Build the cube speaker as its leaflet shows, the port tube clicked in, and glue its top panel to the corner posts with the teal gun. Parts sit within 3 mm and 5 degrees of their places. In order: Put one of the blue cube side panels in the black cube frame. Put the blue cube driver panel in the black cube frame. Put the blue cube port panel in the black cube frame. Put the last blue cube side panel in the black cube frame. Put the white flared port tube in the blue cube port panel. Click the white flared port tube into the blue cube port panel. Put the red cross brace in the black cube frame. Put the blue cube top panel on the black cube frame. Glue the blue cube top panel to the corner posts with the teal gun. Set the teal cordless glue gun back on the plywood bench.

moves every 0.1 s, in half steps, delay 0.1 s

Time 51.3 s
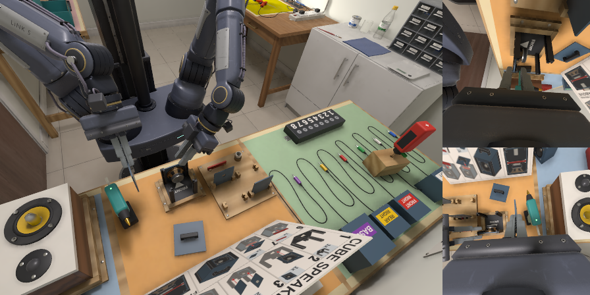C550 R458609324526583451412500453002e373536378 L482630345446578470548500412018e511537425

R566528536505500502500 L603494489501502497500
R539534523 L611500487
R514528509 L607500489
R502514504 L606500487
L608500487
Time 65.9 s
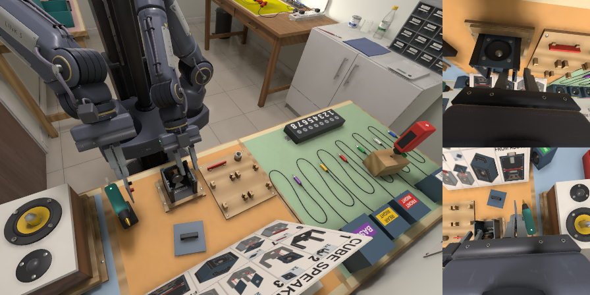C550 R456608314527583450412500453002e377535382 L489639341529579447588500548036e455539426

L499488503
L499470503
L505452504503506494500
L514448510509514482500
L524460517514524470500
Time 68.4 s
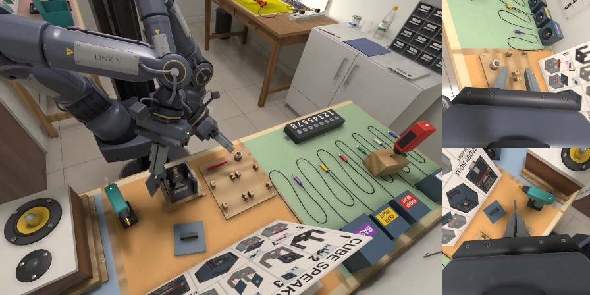C550 R473610321479585452409501542002e409546341 L522634362578554468499451413036e455540423

R538506521504556498500e577518500 L528504524550516470500
R538508521503556496500e574510516 L527514522544516472500
R536510522501554497500e568506526 L524532519540514477500
R532520517501544497500e556506525 L516544514528510485500
R519530510501528497500e537504519 L506548508512504494500
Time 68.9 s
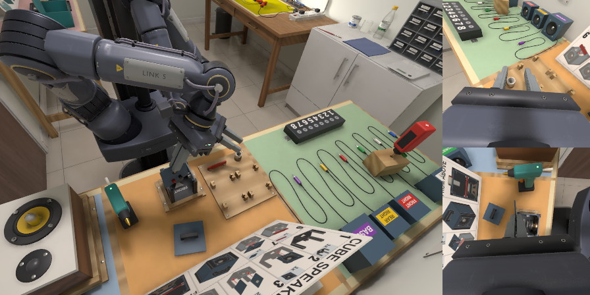C550 R483613326460587471442500582002e429550342 L530637367586545478478494403036e451545413

R508528507e520502512 L499542503
R502516504500504500500e510500506 L498532501
L498516501
R501498502 L499506503500500500500
hold
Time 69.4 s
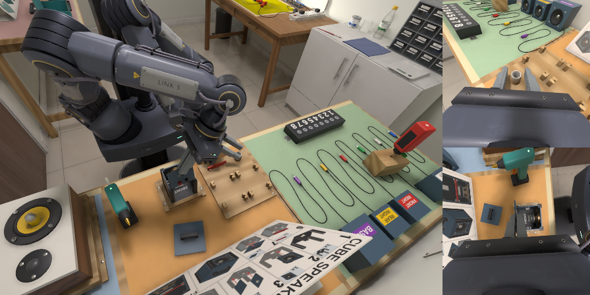C550 R486618327457587477454500589002e435550345 L531647368587544479476500403036e446554403

hold
hold
R498504501
R498510501e505500504
R498512501e505498509
R499508503e506496511
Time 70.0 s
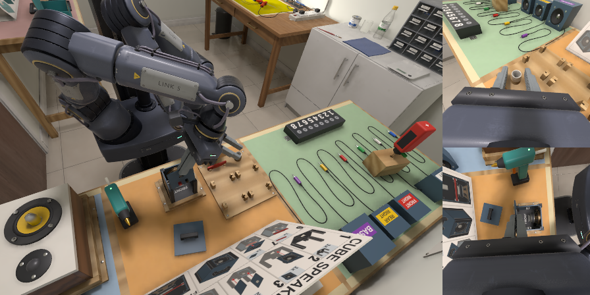C550 R486619327457587477453501588002e435550346 L531647368587544479476500403036e446554403

R496506502500500500500
R496506500
R498508501498500505500
R504512503494500510500
R505522506493500513500e533512512
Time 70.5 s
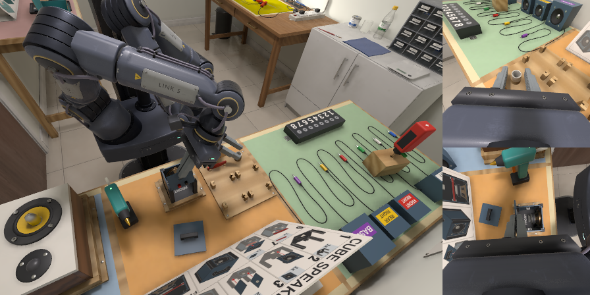C550 R485621327456587477453500588002e436550347 L530647368587544479476500403036e446554403

R505534504496500509500e533508516
R502548504
R501556502498500501500
R499554503498500501500
R499544503
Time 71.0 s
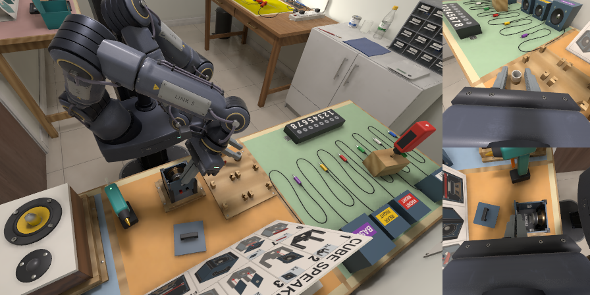C550 R486632327450583474453500588002e443553349 L531647368587544479476500403036e446554403

R499528503
R499516503
R501508502
hold
hold
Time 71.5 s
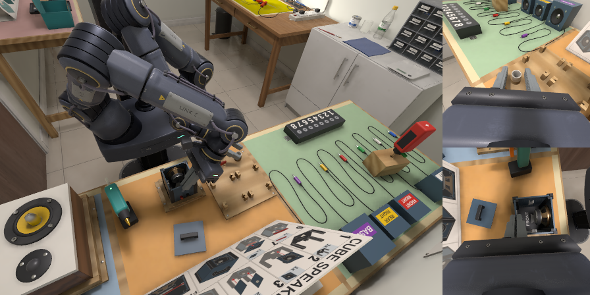C550 R486639327450582473453500588002e446555348 L531647368587544479476500403036e446554403

R498500501500500500518 L500500500500500500476
hold
hold
hold
hold
hold
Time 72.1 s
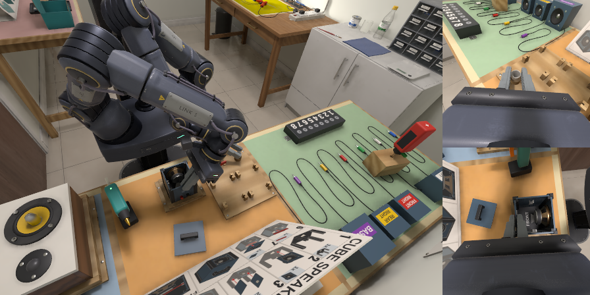C550 R486639327450583474453500588004e446556348 L531647368587544479476500403021e446554403

R499496503
R499480503
R496460502501500497500 L499496503
R481442503507500487500 L499480503
R460436505514500475500 L499460503
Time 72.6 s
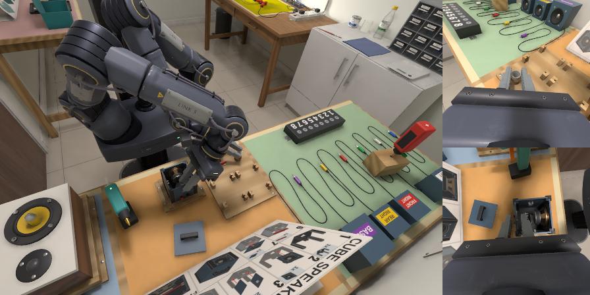C550 R486635327451583474453500588020e444554348 L531647368587544479476500403021e446554403

R437448506520500460500 L498434501
R424466506525500453500 L496418497501500502500
R418474507528500449500 L492420484510504511500
R418474507529500447500 L487432471521510523500
R419474509530500449500 L482466462528514533500
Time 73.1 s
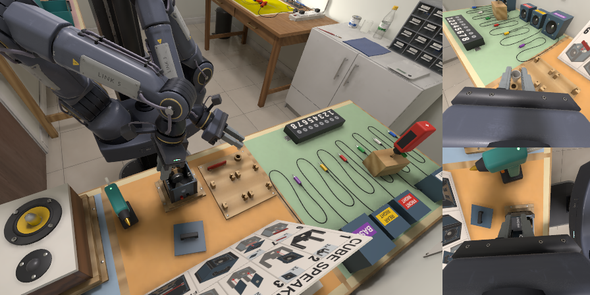C550 R470624328483598490453500588020e409540351 L530631366586547479475502403021e459539419

R421472508530500449500 L480494457531516538500
R422472507529500451500 L478510453534518539500
R427472507525500453500 L477514451535518541500
R446476505518500466500 L475516452536518542500
R469484505511500478500 L474514455533518541500
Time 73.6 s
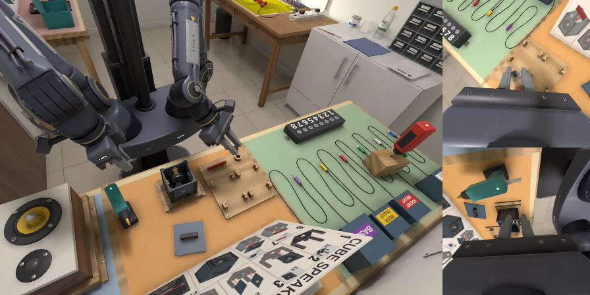C550 R449617330529595515453500588020e379535372 L524628355562577488459519411021e483534423

R486492503 L474514455531520542500
L472514456529520543500
L471512454526522545500
L473512453521524548500
L474510455517524550500e548540445
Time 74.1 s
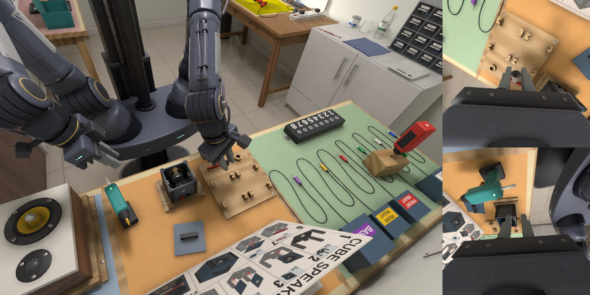C550 R445615330538591519453501589020e377535377 L517632342528596505437522426021e496540409

L472510456517524550500
L472508456516524548500
L472508456516524548500
L466510452516522548500
L459514452517522545500
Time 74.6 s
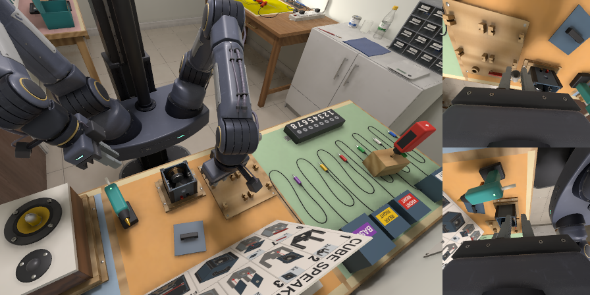C550 R445615330537591519453500588020e377535377 L510635330487597519417500444021e508553393

L451522458512516532500
L441530465506508520500
L439532473502504508500
L445532481
L457524491500500500500
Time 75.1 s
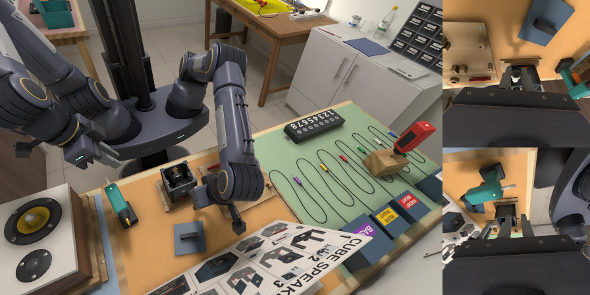C550 R445615330537591519453500588020e377535377 L497641319466589531413483454021e509572378

L473514500
L486504503
L495500503
hold
hold
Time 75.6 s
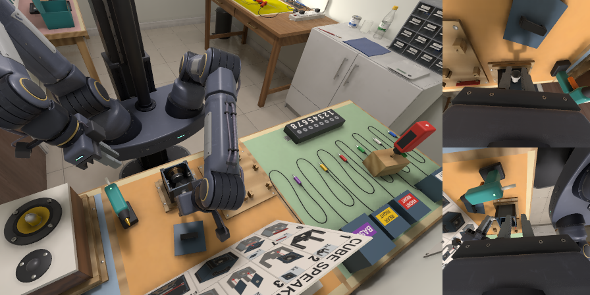C550 R445615330537591519453500588020e377535377 L490645318466589531413483454021e507573376

hold
hold
L502498504
hold
L502498504
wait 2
L499498507
L496498513501500502500
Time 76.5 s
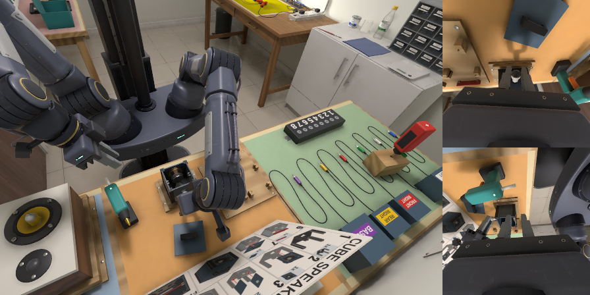C550 R445615330537591519453500588020e377535377 L490645318466589531413483454021e507573376

L494498514
L492500515
L491498518
L490498523e493478513
L491500521
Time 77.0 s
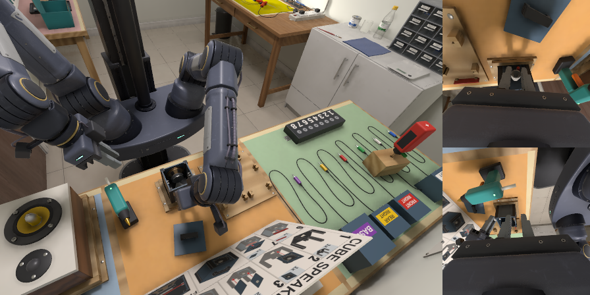C550 R445615330537591519453500588020e377535377 L488645322465588531413482453021e507570378

L493502517
L494504514
L492506515
L491508521
L490510523
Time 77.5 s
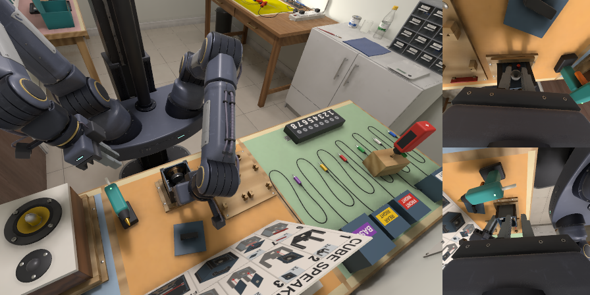C550 R445615330537591519453500588020e377535377 L487645324465589530414482453021e507566381

hold
hold
hold
R507502505492492497520 L497500511504502500510
R518504504484484495500 L498496505504502500508
R529508503471474492500 L501496502
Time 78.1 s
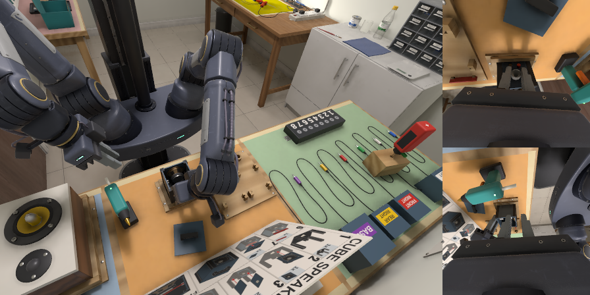C550 R446615330538591518452502588020e377535377 L487645325465589530413482453021e507565381

R537512501464466492500 L504498498
R544514502459462490500
R546514501456462489500 L502500499
R544512502456462489500
R545510504456462489500
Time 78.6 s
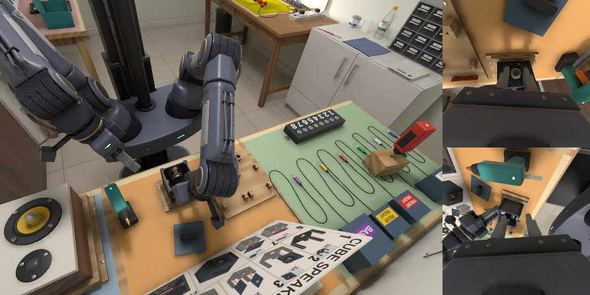C550 R455619330542591501430531565040e376535378 L487645324466588532413483454029e506567380

R545510504457462491500 L501498502
R545512504458462493500 L502498499
R540514504457464504500 L504496495
R536514504459468517500 L507496492
R536512504458468524500 L508496489
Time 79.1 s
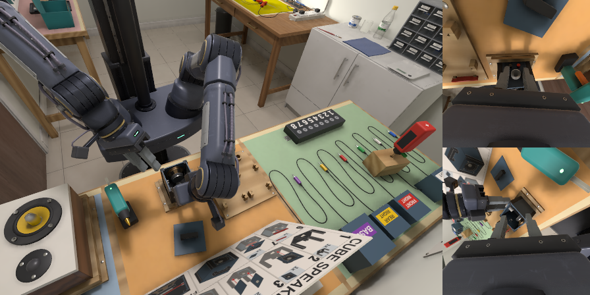C550 R467622330549585482417552521040e378535375 L487644324466588532413483454029e506567380

R534512500458470527500 L508500489
R536512499456470528500 L505500493
R536510499458470527500
R536508499458470527500
R536510499458470527500
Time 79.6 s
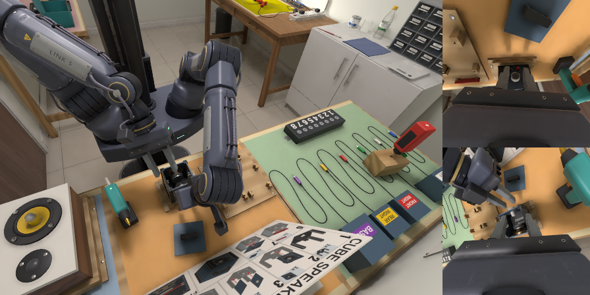C550 R476626330536585462407530479040e388536363 L489644321466588532413483454029e507570378

R536516499460472523500
R532524497464476521500
R524532494476484515500e562516468
R513534491
R504526491
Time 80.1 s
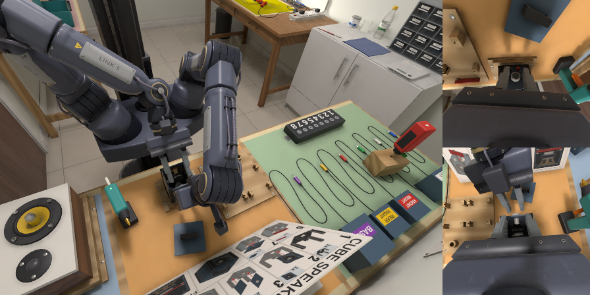C550 R485632329530577443411500454040e406538354 L489644321466588532413483454029e506570378

R503516492
R503508496
hold
hold
hold
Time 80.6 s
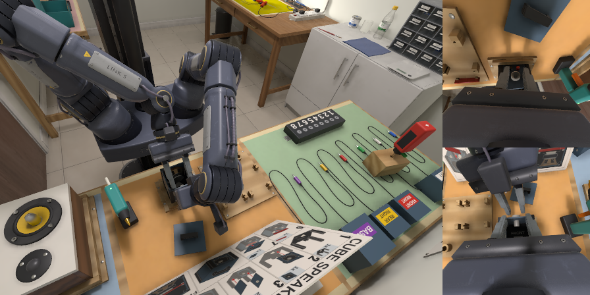C550 R486635327530576442412499453040e409539352 L489644321466588532413483454029e506570378

L500498500498500501481
hold
L501498502500500500500
hold
hold
hold
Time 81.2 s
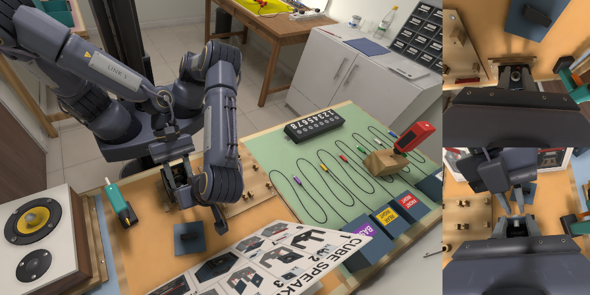C550 R486635327530576442411499454040e409540352 L489644321465588531413482454018e507570378

hold
L497498504
L496498509
L495500512
L495500512
L493500513
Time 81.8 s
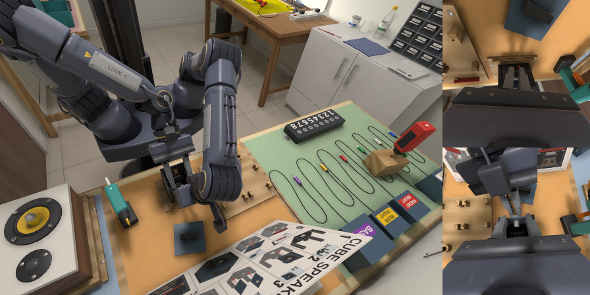C550 R486635327530576442411499454040e409540352 L488644322465588531413483454009e507569379

L490500516
L490502519
L486502521
hold
L485502519
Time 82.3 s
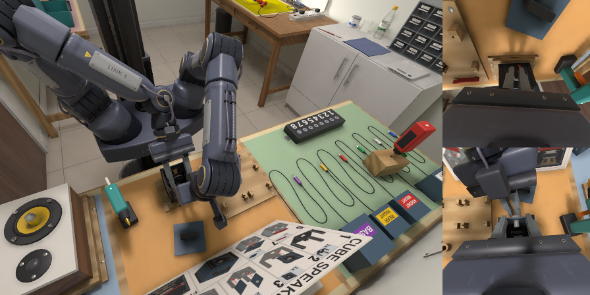C550 R485635328529576442411499454040e409539352 L488644323466590529413482453009e507566381

hold
hold
R503506496501498497540 L493500508506502503519
R502504499 L497498499
R497486506 L500498496
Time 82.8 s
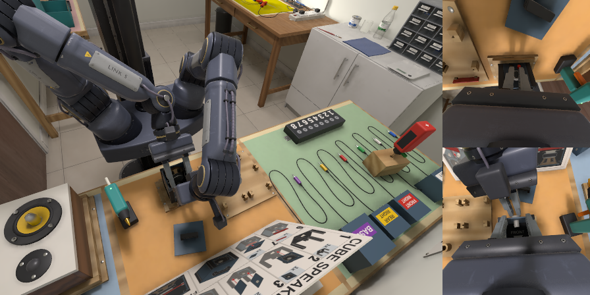C550 R485635328529576442411499454040e409539352 L488644323466589529413482453010e507566381

R491466518 L502498495
R486444530
R483442532
R487450527 L499500503
R491462521 L500500504
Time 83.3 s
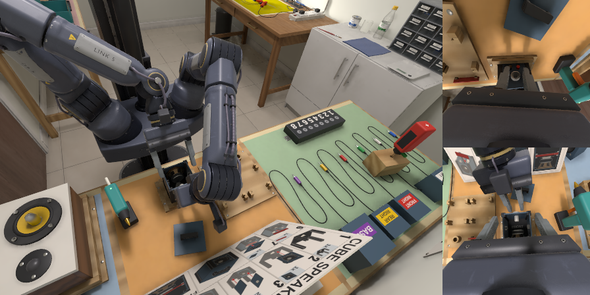C550 R482625333530576443412500453080e401537358 L488644322465589531413482453028e507569379

R494478514 L497502508
L493502513
L494500510
hold
hold
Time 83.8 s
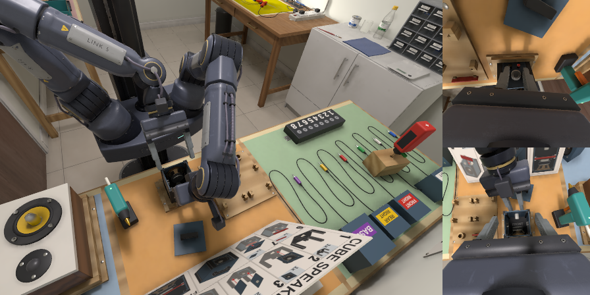C550 R481621335530576443412500453080e397536361 L487645324465588531413482453028e507567380

hold
hold
L501500502500500500472
hold
hold
L499498503
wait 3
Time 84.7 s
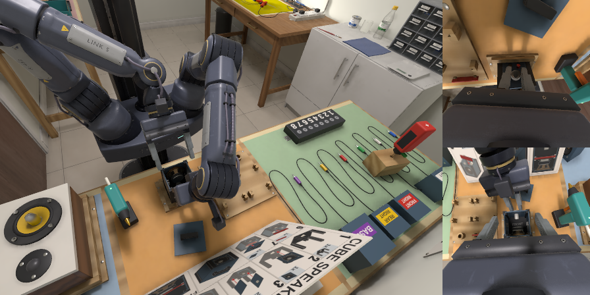C550 R481621335530576443412500453080e397536361 L487645324465588531413483453021e507567380

hold
L502500499
L504500498
L504500498
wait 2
R500498500500500500460 L503500501499500498515
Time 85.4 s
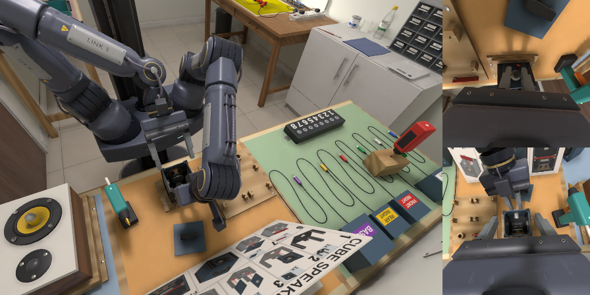C550 R481621335530576443412500453080e397536361 L488645323465588532413482453021e507568379

R500498500500500500460
R499500503500500500460
R499500503500500500460
R501498502500500500463
R501498502
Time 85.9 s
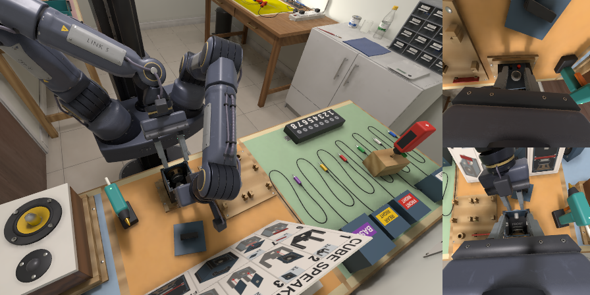C550 R481621335530577443412500453046e397536361 L488645323466589531413483453034e507568379

hold
hold
L501496502
L506482495
L518466491
L541448501498498501500
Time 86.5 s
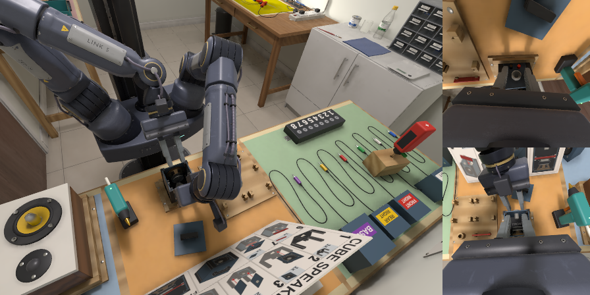C550 R482621335530577443412500453023e397536361 L489644323466589531413483453036e507568379

R499500503502502499500 L562438520499494498500
R504502507508506494500 L569444529498476492500
R511506512517512489500 L564460528499458485500e514450549
R520512517527520482500 L555476523500450482500e504452547
R525518523537526476500 L546486519500448482500
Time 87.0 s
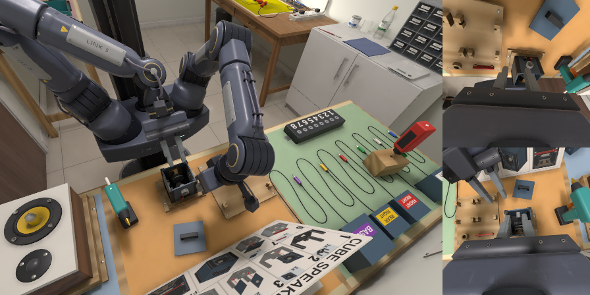C550 R482621335531578445410504456023e397536360 L502632326466590526419485443036e512560388

R528520524542530473500 L544490520497446481500
R529518525544532472500 L544488520496446479500
R530518527543532471500 L544488520497446481500
R530518527543532471500 L545488517495444487500
R531518525542530472500 L543488518494444492500
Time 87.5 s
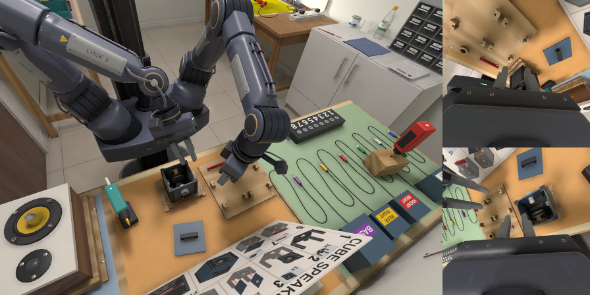C550 R490627341539586467408538491023e399537357 L515628331474596507457495410036e512550400

R531516525542530473500 L543488518492444493500
R529516525541534483500 L543488518492444493500e491476539
R527518526542538494500 L544486520493444495500e488476538
R526520525542538503500 L544486520491444496500
R526520525544538506500 L546488519491444496500
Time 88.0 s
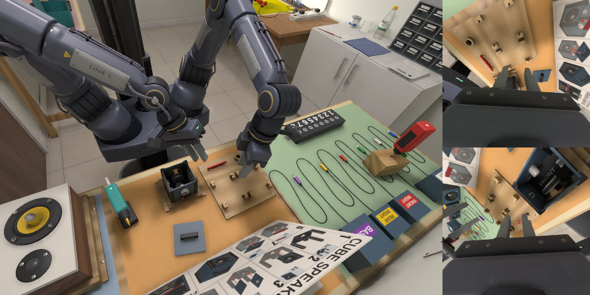C550 R497631347548586485419551530023e404539353 L526625334480598491502491400036e511543411

R525520526543538509500e540524464 L543488518491446500500
R526520527544538511500 L542486516487446505500
R526520527543538509500 L543486518486446507500
R526522527541538510500 L544486520484446508500
R523536522536534508500 L543486518484446508500
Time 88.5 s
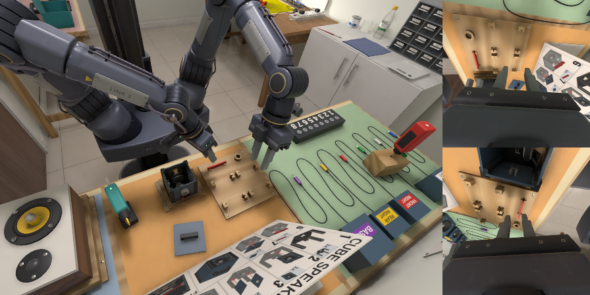C550 R505637354540592507438521576023e414544344 L539622339489595471555482418036e511538421

R518550518528526506500 L543486518485446510500
R509554509517514502500 L543486518486448512500
R502548504 L543486518482448514500
R496536502 L541484519481450516500
R496522502 L542484521479450520500
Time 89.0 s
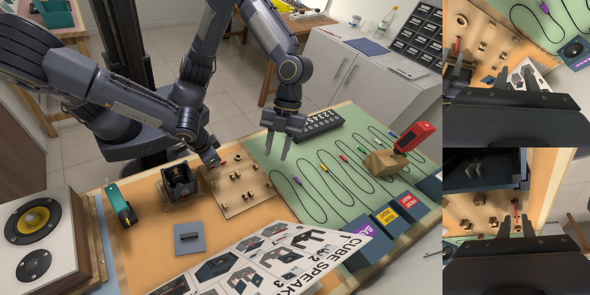C550 R510649357538590520453500589023e424551338 L551619344498589455588480457036e511536430

R498510501 L543484518479452520500e503498523
L543484518479452520500e501498520
L538486516481456519500
L535488515482462518500
L522492511488474511500
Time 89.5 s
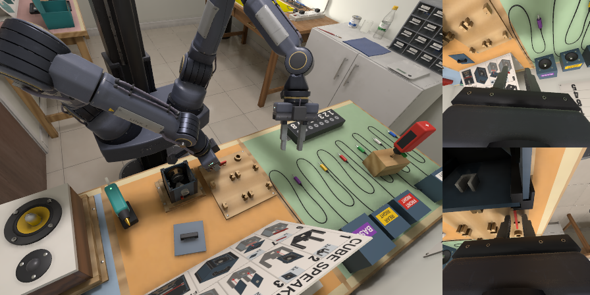C550 R509652357538590520453500588023e425552338 L562615348505580440600494501036e512535437

L510494506494486505500
hold
L501498502
hold
hold
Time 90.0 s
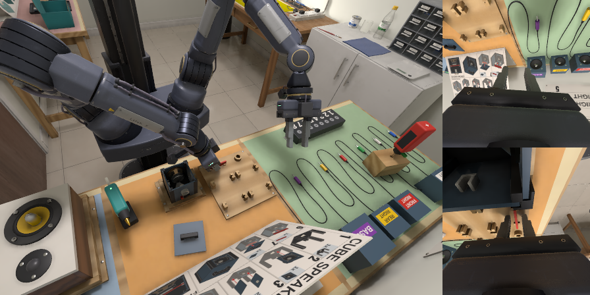C550 R509652357538590520453500588023e425552338 L566614349509576436599500514036e513535439

hold
hold
L496498500
R497498499 L495498498
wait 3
R498498501500500500476
hold
hold
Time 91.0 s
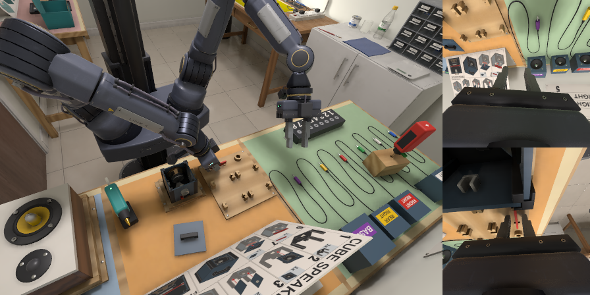C550 R509652357538590520453500588023e425552338 L566614349509576436599500514036e513535439

hold
hold
hold
hold
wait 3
R498490501
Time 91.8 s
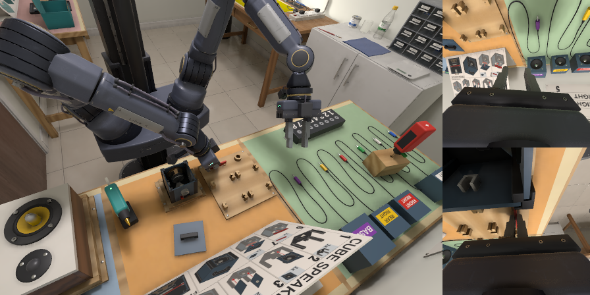C550 R509652357538591520453500588004e425552338 L566614349509576436599500514036e513535439

R498472501e487496500
R498448501e476488506
R498426501e466480513
R491414496e460476519
R478410484499500503500e449474520
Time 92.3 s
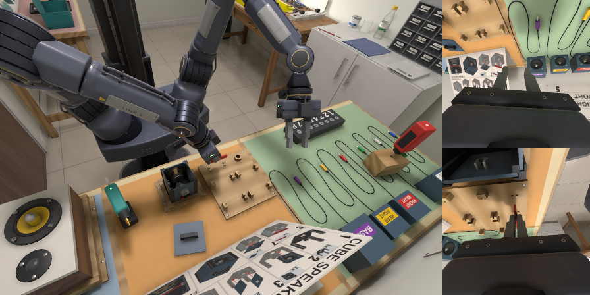C550 R509641357538591520453500588004e420549339 L566614349509576436599500514036e513535439

R459426469498500505500e443478516
R437454452497500508500e438484512 L496498502
R424474440496500509500e436488511
R418486437496500509500
R418492437496500509500
